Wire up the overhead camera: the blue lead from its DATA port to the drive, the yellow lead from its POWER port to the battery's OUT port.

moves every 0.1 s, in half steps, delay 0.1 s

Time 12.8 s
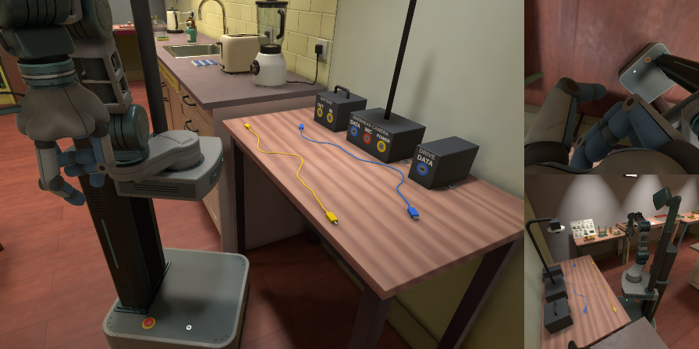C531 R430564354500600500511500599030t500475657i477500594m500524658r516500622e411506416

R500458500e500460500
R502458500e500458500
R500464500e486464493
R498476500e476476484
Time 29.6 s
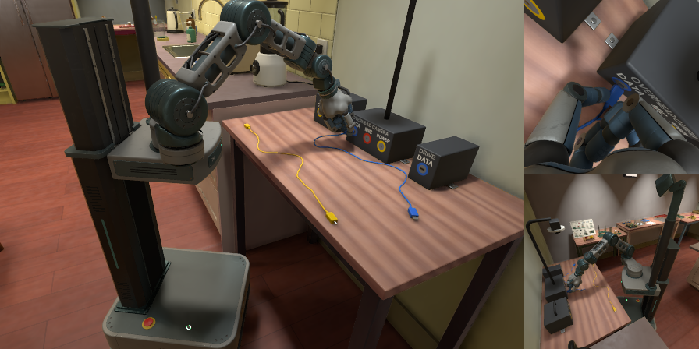C531 R572604508551585515536495407013t500484657i477500594m500515659r516500622e487516461

R505502503
hold
hold
hold
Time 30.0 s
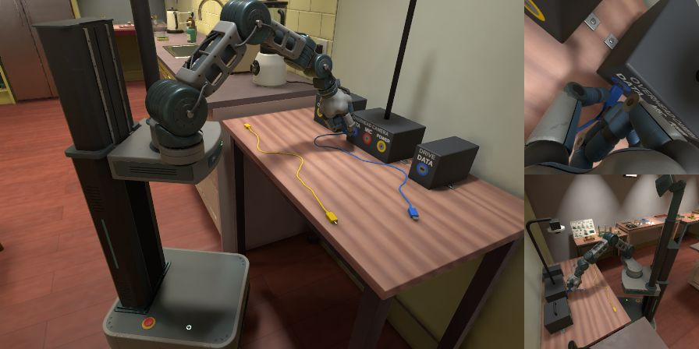C531 R572604508551585515536495407013t500484657i477500594m500515659r516500622e487516461

hold
Rt500489499m500507500
Rt500488498m500508500
Rt500489498m500508500
Rt500497500m500504500
Rt500503502m500501500
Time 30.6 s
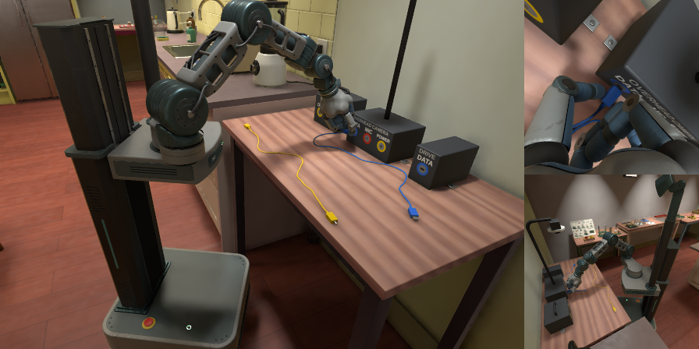C531 R573604508551585515536495407032t500472655i477500594m500522658r516500622e488517461

Rt500505502m500499499
Rt500505501
hold
hold
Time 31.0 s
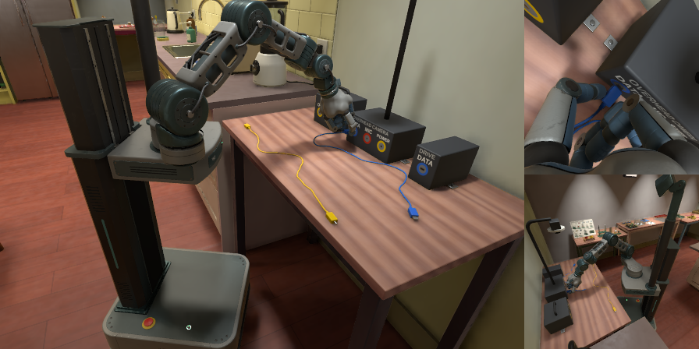C531 R573604508551585515536495407026t500477657i477500594m500522658r516500622e488517461

hold
R493504495503496504500
R486508491503494505500
R484510489505494507500
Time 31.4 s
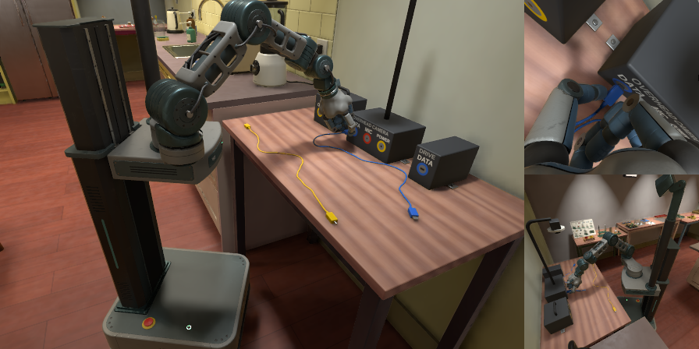C531 R571605507549585517538497408025t500478657i477500594m500522657r516500622e487516460

R482510491505494507500
hold
hold
hold
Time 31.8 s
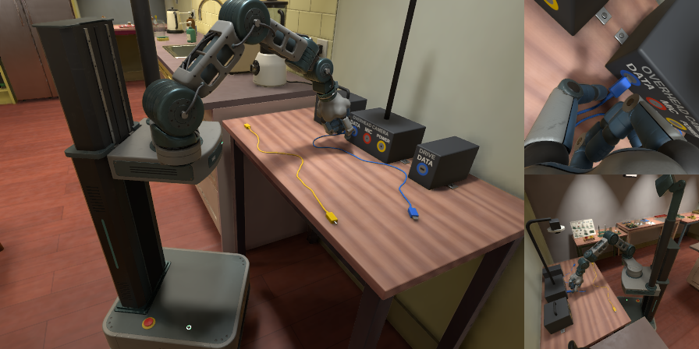C531 R569607506546586520541500409025t500478657i477500594m500522657r516500622e487516457

hold
Rt500510500m500492500
hold
Rt500508500m500492500
Rt500508499m500493500
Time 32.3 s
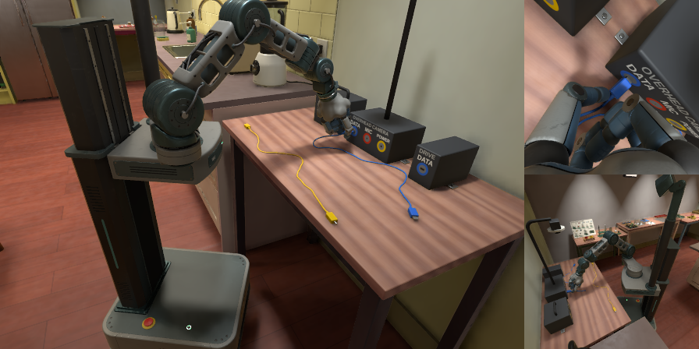C531 R569607506546587521541500409011t500486658i477500594m500515658r516500622e487516458

Rt500508499
Rt500507499
Rt500505498m500495499
Rt500502497m500492497
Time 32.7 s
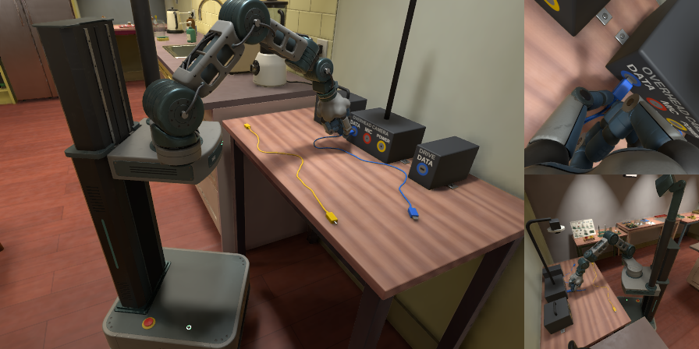C531 R569607506546587521541500409003t500491658i477500594m500513659r516500622e487516458

Rt500499496m500489495
R500500500t500496497m500488494
Rt500497496m500489493
Rt500501498
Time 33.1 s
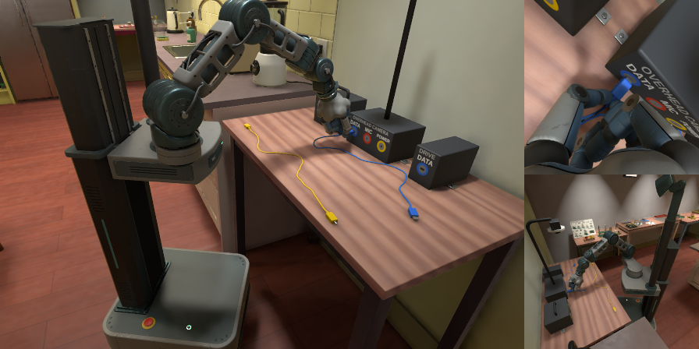C531 R569606506546586520541500409003t500485656i477500594m500507657r516500622e487516457

hold
hold
R502500500500498500500
R504500501
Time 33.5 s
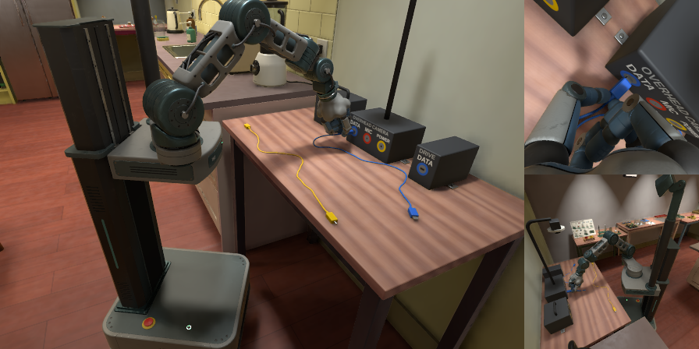C531 R569607506546586521541500409003t500484656i477500594m500506655r516500622e487516457

R507498503
R509498504
R511496504m500507504
R513496505m500511506
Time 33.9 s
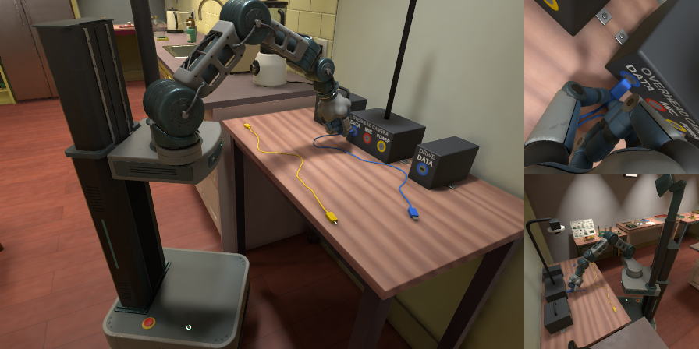C531 R570607506545587521542500409003t500484656i477500594m500505655r516500622e488516458

R516498507m500512506
R518498509t500502500m500513506
Rt500502501
Rt500502501
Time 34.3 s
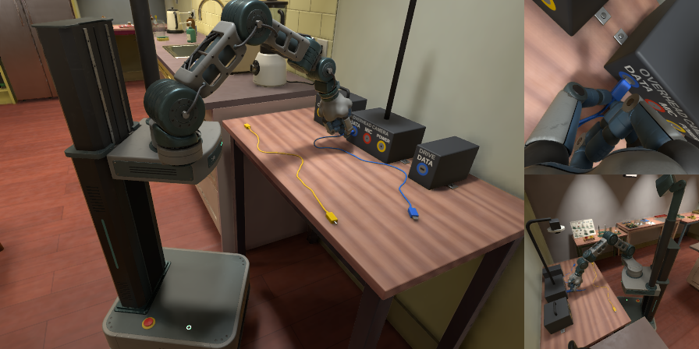C531 R570607506545587520541500409005t500488655i477500594m500511658r516500622e488516458

Rm500495497
Rt500502501m500490495
Rm500487493
R512500508m500484491
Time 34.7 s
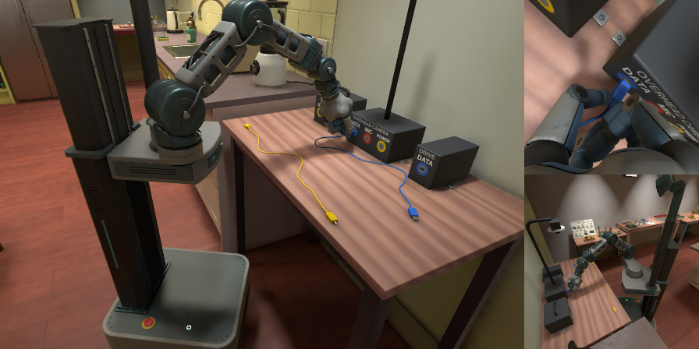C531 R571606506545587520541500409005t500489657i477500594m500513659r516500622e488516458

R516500507m500483491
R516500509
R518500511
hold
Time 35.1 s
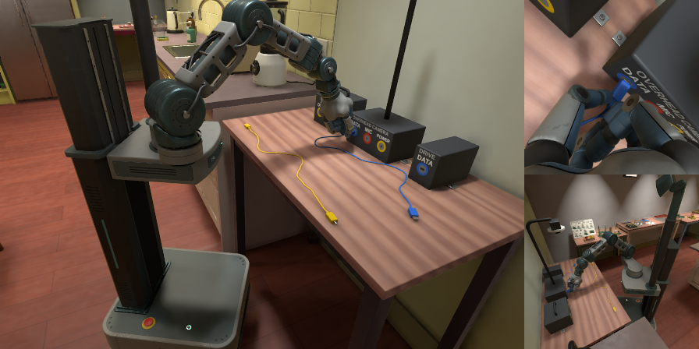C531 R571606506545587520542500409005t500489657i477500594m500512658r516500622e489517458

hold
R509500506
R502500502
R502502502
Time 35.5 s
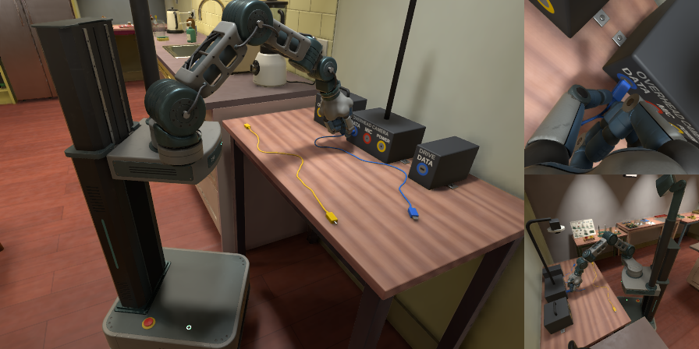C531 R571606506545587521541500409004t500488658i477500594m500511658r516500622e488516458

hold
Rm500498499
Rm500497499
Rt500491500m500508500
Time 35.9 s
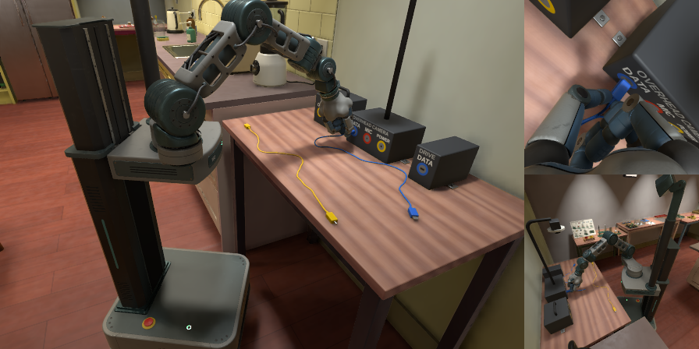C531 R571606507545587521542500409005t500488658i477500594m500511658r516500622e488516458

Rt500489498
Rt500489498m500508500
Rt500490500m500508500
Rt500496501m500508499
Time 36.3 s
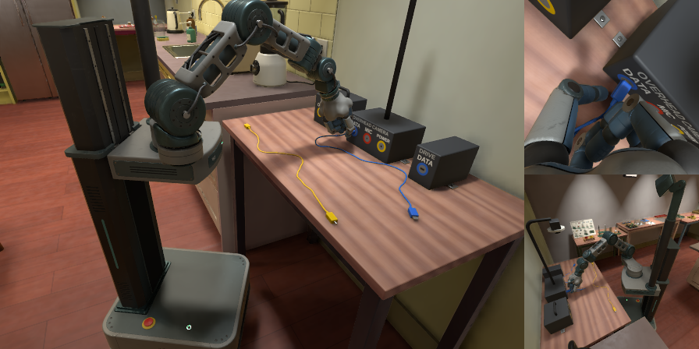C531 R571606507545587521542500409020t500477656i477500594m500516657r516500622e488516458

Rt500499502m500508500
Rt500502501m500507501
Rm500503501
Rm500500501
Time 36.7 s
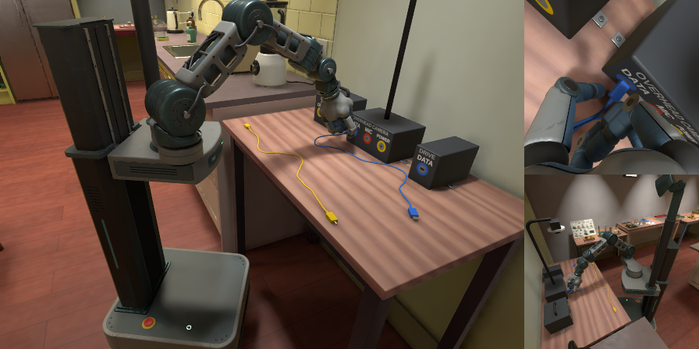C531 R571606507546586521542500409031t500475658i477500594m500525657r516500622e488516458

hold
hold
R489490494
R479478486500502500500e473488487
R470466463500516502500
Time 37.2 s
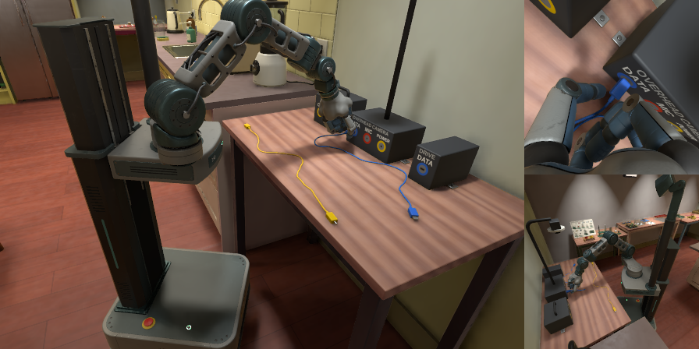C531 R569604505546586521541500409030t500475658i477500594m500524658r516500622e486515456

R469460439500532502500
R486470419498550502500
R504484407499562504500
R520496404499570504500
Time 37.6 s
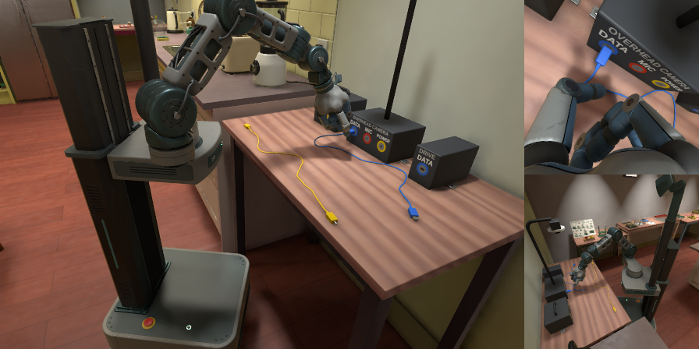C531 R566598489548587505509501400030t500475658i477500594m500524658r516500622e479510453

R526502405499572504500
R526504407499572504500
R526504407501570504500e540524506
R528502407500570502500e544530505
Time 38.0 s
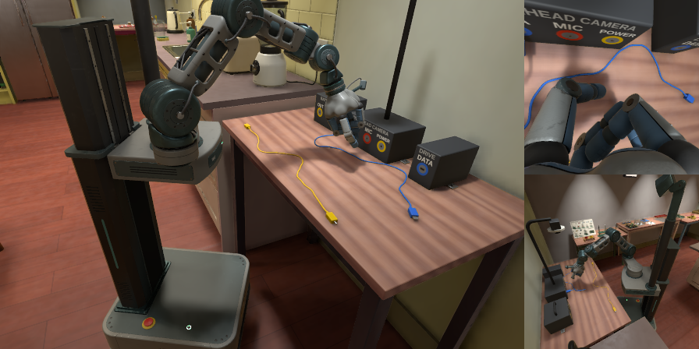C531 R571598468542589481458501409030t500475658i477500594m500524658r516500622e485513454

R528502405500570502500
R528504407500570502500
R528504407501570504500
R528502407500570502500
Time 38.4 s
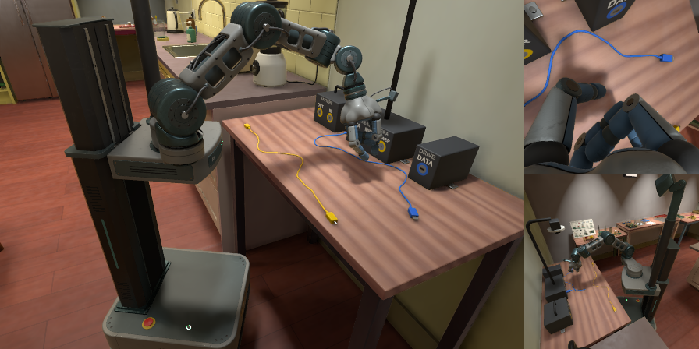C531 R576599447525590465418500443030t500475658i477500594m500524658r516500622e497519453

R530502404500570502500
R530506404500570502500
R530510404500568500500
R525518411496560499500
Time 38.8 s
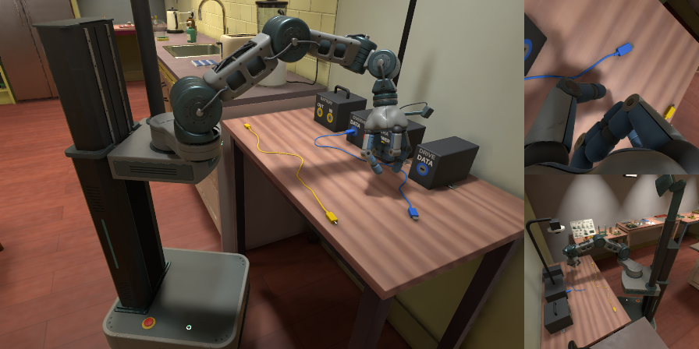C531 R582600426503591459400500492030t500475658i477500594m500524658r516500622e516526452

R519526421490552500500
R509530445486532501500
R503532473486514501500
R499518486490502500500
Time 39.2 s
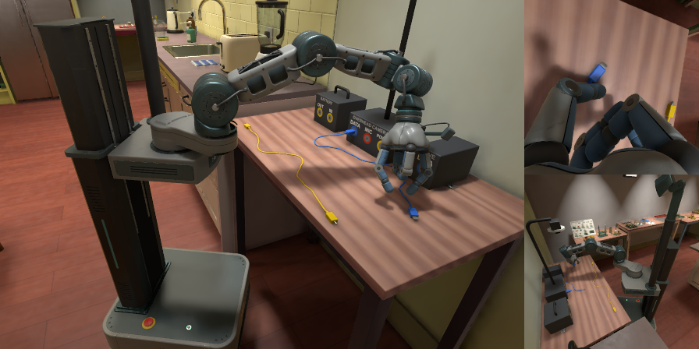C531 R584606414491588453402500518030t500475658i477500594m500524658r516500622e529534454

hold
hold
R500500502
hold
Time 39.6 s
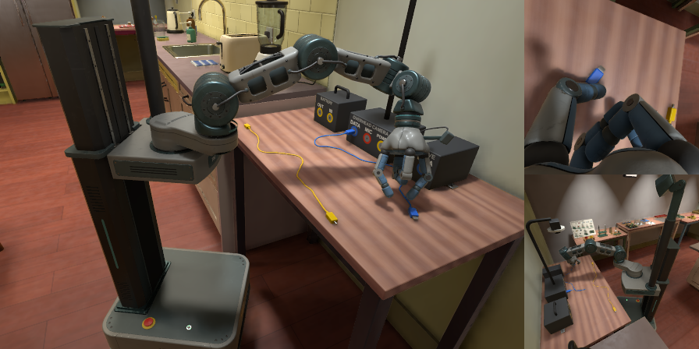C531 R584607414491587451402500518030t500475658i477500594m500524658r516500622e529535454

B508500500
B521500500
B529500500
B526500500
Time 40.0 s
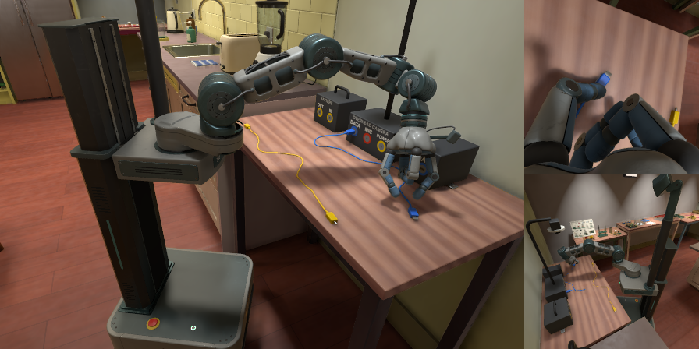C531 R592607413491587451402500517030t500475658i477500594m500524658r516500622e537535453

B514500500
hold
hold
hold
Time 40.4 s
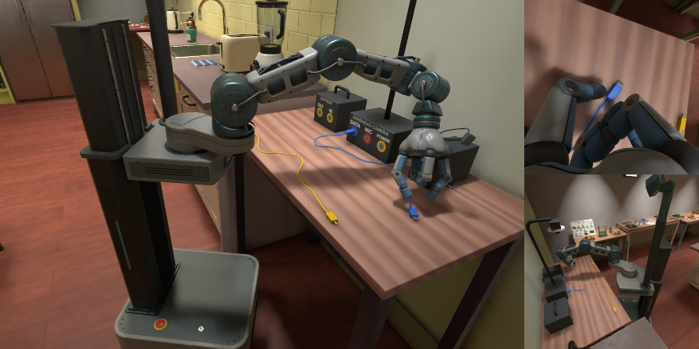C531 R595607413491587451402500518030t500475658i477500594m500524658r516500622e540535453

hold
R498500498500498500500
R495502497500496500500
R493506495500496500500
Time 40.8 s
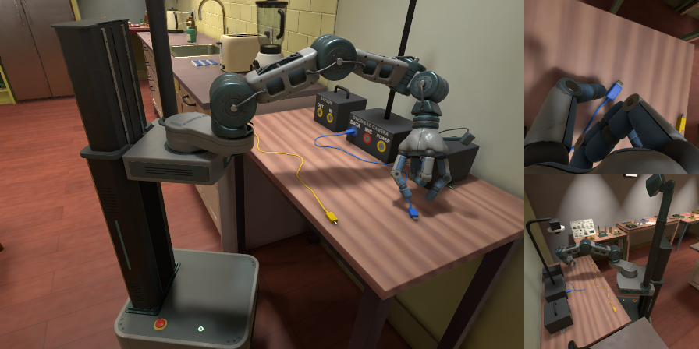C531 R595607412492587451401500516030t500475658i477500594m500524658r516500622e539534452

R493508495
R493510497
R495510497
R495510497
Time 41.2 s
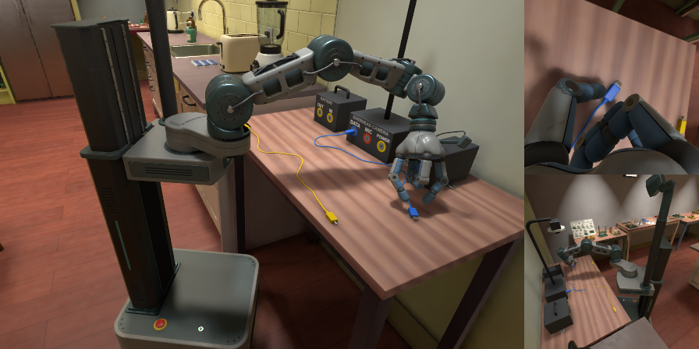C531 R593609412492587451401500515030t500475658i477500594m500524658r516500622e537535450

R495510497
R495510497
R498510498
R498510498
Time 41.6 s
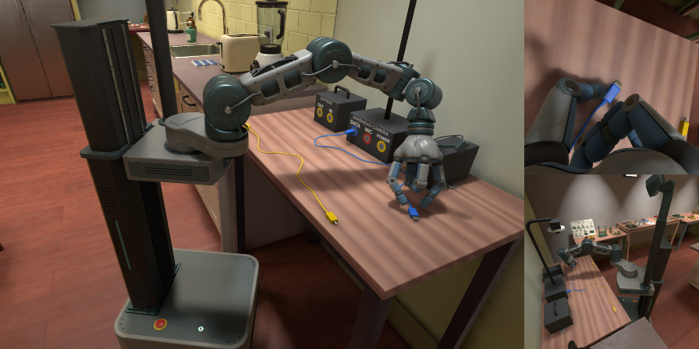C531 R593611411492587451401500515030t500475658i477500594m500524658r516500622e537536449

R500512500
R500512500
R500512500
R500510500
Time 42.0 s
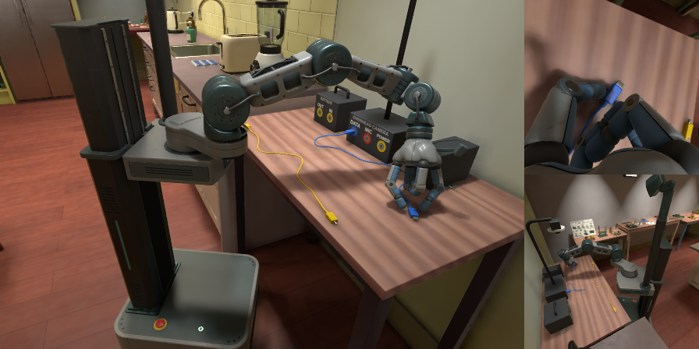C531 R593614411492587451401500515030t500475658i477500594m500524658r516500622e536537449

R500508500
R500506500
R500506500
R500506500
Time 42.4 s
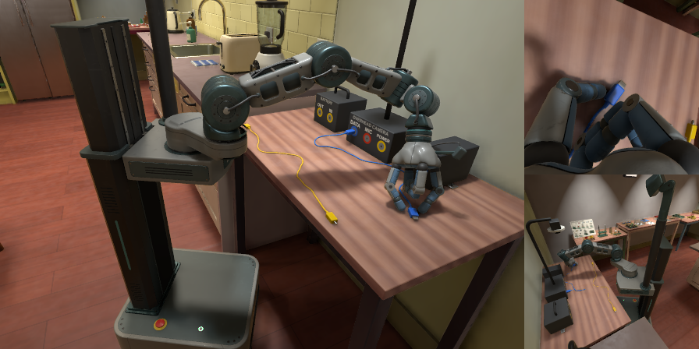C531 R593615411493587451401500515030t500475658i477500594m500524657r516500622e537538449

R500500500
Rt500501500m500501500
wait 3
Rt500499500
Rm500499500
R500498500
hold
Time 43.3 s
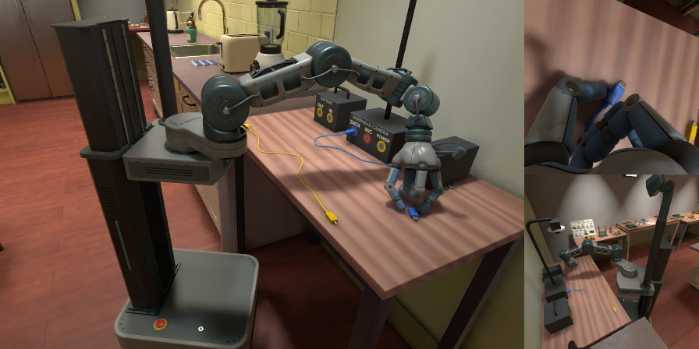C531 R593615411492587451401500515030t500476657i477500594m500524657r516500622e537538449

hold
hold
Rt500509500m500492501
hold
Rm500492500
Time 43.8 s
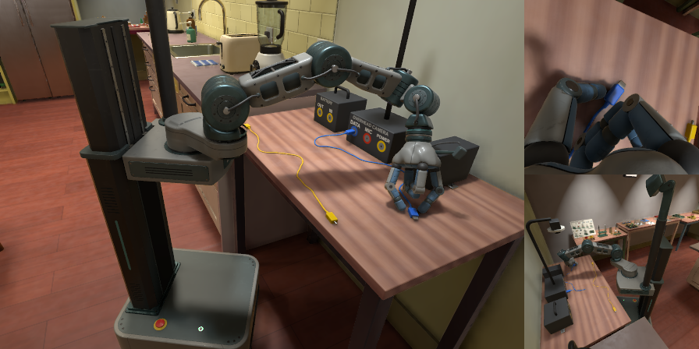C531 R593615411492587451401500515022t500480658i477500594m500520658r516500622e537538449

Rm500495499
Rt500502499m500493498
Rt500504499m500490497
Rt500505498m500488495
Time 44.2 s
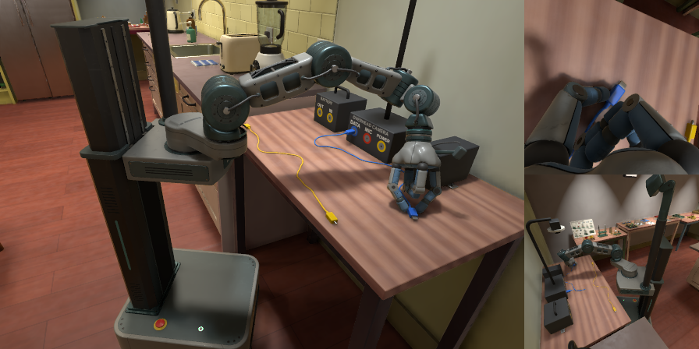C531 R593615411492587451401500515015t500483658i477500594m500516659r516500622e537538449

Rt500506498m500486494
Rt500508496m500485492
Rt500509495m500486492
hold
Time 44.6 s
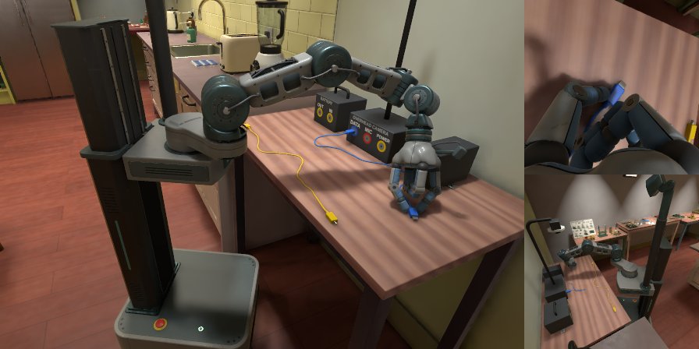C531 R593615411492587451401500515013t500483658i477500594m500515658r516500622e537538449

hold
R500482500
R500464502500496500500
R498446509500476500500
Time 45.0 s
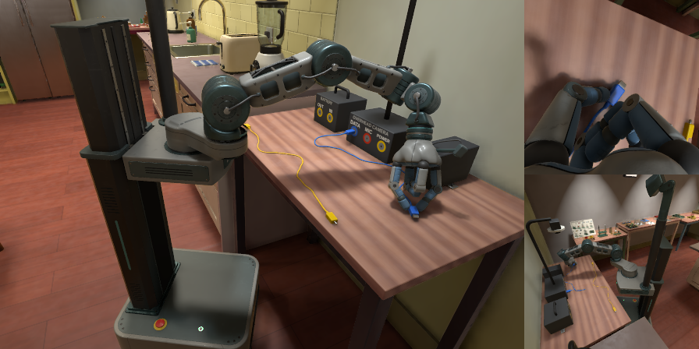C531 R593611411493587451401500514013t500483658i477500594m500515658r516500622e536535449

R495440515500454500500
R490454520500438500500
R491478526500430500500
R493494528500426500500
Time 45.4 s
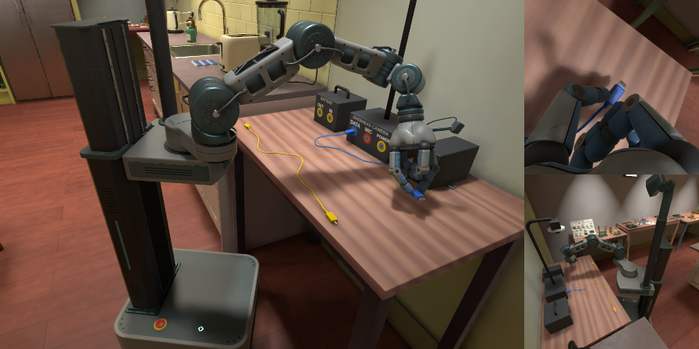C531 R592602415514586452404500472013t500483657i477500594m500515658r516500622e520524445

R493498526502426500500
R493500524502424500500
R493500524502424500500
R493500526502424500500
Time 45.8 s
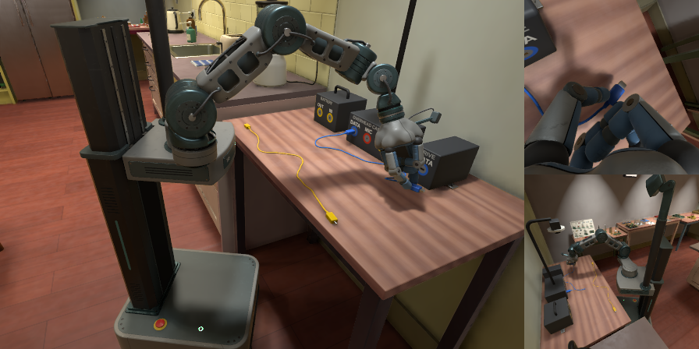C531 R591602421537586466433499425013t500483657i477500594m500515658r516500622e503516438

R495500524502424502500
R496500521502424502500
R496500521502424500500e467494458
R498500523502424500500e479504457
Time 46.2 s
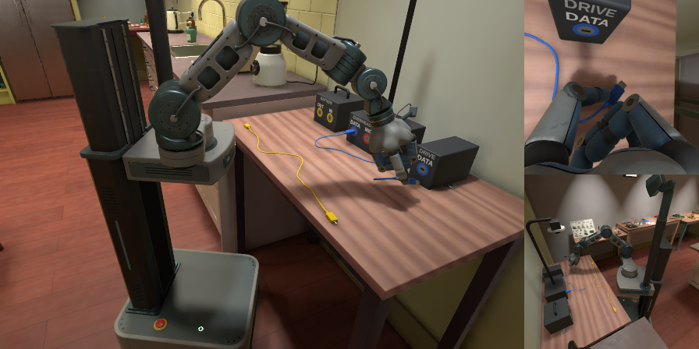C531 R590602427549587491483499401013t500483657i477500594m500515658r516500622e494513430

R503500524502426500500
R517504525502430500500
R528508529502436500500
R536510525502460500500
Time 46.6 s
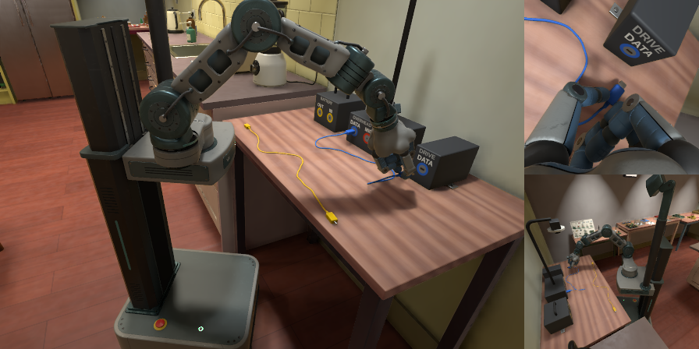C531 R593603434547587517534500406013t500483657i477500594m500515658r516500622e497516423

R534510518500484500500
R522506510500496500500
hold
R502500498502500500500
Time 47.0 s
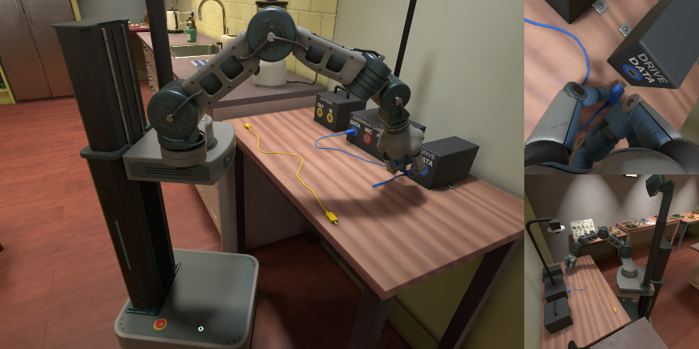C531 R597604437546587520541500409013t500483657i477500594m500515658r516500622e502518422

hold
R500500500
hold
R507500503
R513500505502500498500
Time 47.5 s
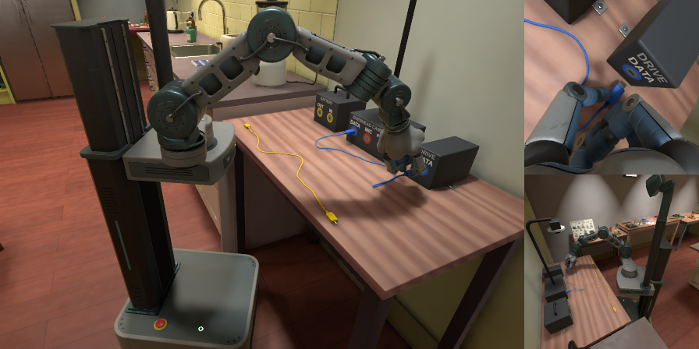C531 R597604437546586521541500409013t500483657i477500594m500515658r516500622e503519422

R518502509501498496500
R516502507
R513502505
R511500504500500498500
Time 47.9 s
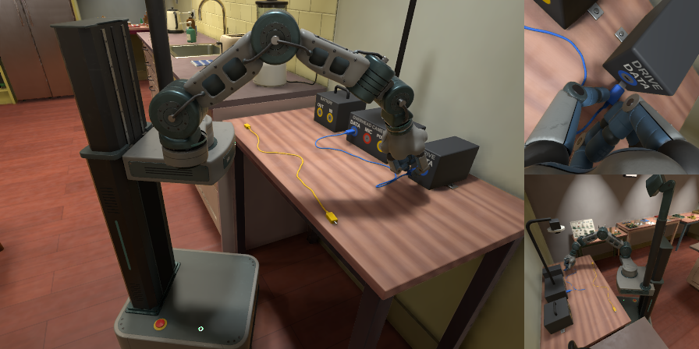C531 R601605438547585522542500409013t500483657i477500594m500515658r516500622e505520423

R509498504
R507498505
R505500503
R504500501
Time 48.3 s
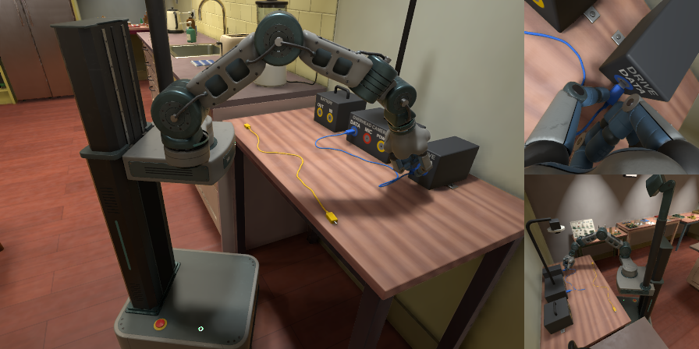C531 R603604439548585522542500409013t500483657i477500594m500515658r516500622e506520423

hold
hold
hold
R502502502
hold
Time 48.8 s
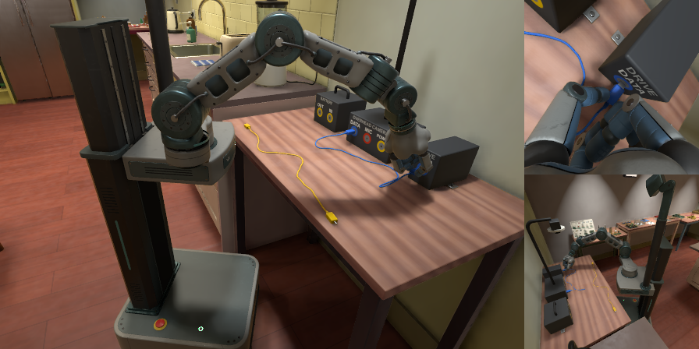C531 R603604439548585522542500409013t500483657i477500594m500514658r516500622e506521423

R505500503
R505496503
R504498501
R502502502
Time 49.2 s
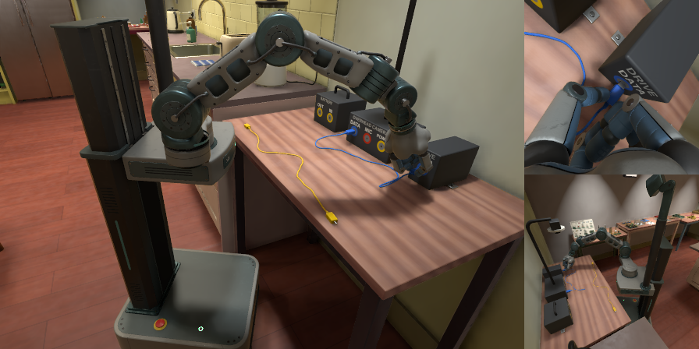C531 R603604439548585522542500409013t500483657i477500594m500514658r516500622e506520423

R504502501
R504498501
hold
hold
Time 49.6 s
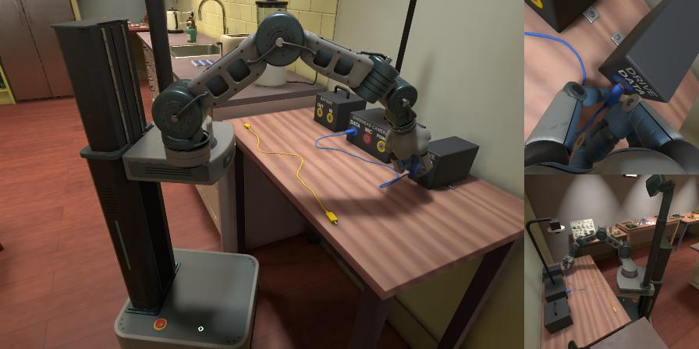C531 R603604439547585522542500409013t500483658i477500594m500514658r516500622e506520423

R502502502
hold
hold
hold
